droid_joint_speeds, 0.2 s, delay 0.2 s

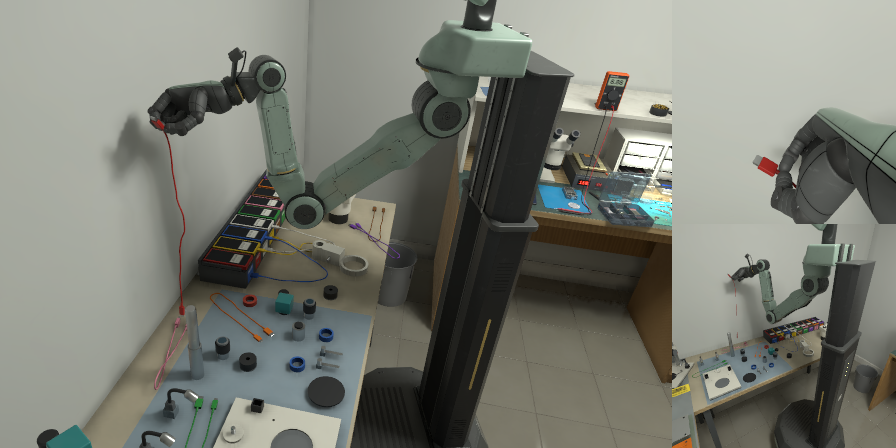R joints 1 44 127 17 -105 68, 696 110 1347, 45 74 -50, 86 -52 0, 0, tips 22 45 129, 25 62 131, 8 53 80, -13 50 71. Torso joints 665. Base. Camera 456 1127 1745, -11 -85 -52, -99 9 6

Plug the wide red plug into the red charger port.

[0.00, 0.00, 0.00, 0.00, 0.00, 0.00, 1.00, 0.000, 0.000, 0.000, 0.000, 0.000, 0.000, 0.000, 0.000, 0.000, 0.000, 0.000, 0.000, 0.000, 0.000, 0.000, 0.00]
